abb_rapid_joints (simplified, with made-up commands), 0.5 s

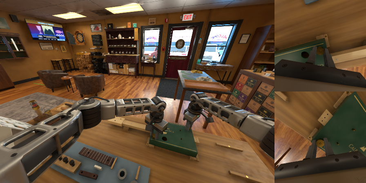R joints 77 23 -82 47 -101 84 157, 596 -224 63, 0 0 -100, -72 69 0, 23. L joints 80 5 -93 65 -97 82 -155, 498 -14 64, 0 0 -100, 59 81 0, 23. Torso joints 472. Base. Camera 130 17 516, 88 16 -44, 18 -98 0
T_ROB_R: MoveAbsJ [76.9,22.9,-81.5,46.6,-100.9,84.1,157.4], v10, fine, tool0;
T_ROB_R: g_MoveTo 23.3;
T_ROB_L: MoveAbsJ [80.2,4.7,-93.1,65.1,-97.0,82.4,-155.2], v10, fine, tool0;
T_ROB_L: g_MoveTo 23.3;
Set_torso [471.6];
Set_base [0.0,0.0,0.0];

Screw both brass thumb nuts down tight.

T_ROB_R: MoveAbsJ [77.3,22.9,-82.5,46.6,-100.1,83.8,132.5], v10, fine, tool0;
T_ROB_R: g_MoveTo 35.3;
T_ROB_L: MoveAbsJ [79.0,4.9,-91.0,65.3,-99.0,83.5,-130.4], v20, fine, tool0;
T_ROB_L: g_MoveTo 35.3;
Set_base [-0.1,0.0,0.0];
